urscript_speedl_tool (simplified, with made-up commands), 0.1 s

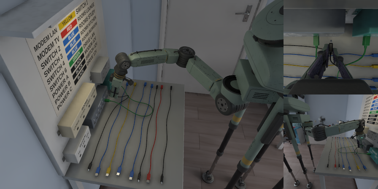R -161 809 908, -27 96 4, 17 0 99, 11. Base. Camera 894, 0 67 75, 100 0 0

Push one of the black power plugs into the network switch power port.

speedl(in_tool([0.021, -0.002, 0.005, 0.00, 0.00, 0.00]), a=5)
rq_move(255)
set_base([0.000, 0.000, 0.00])
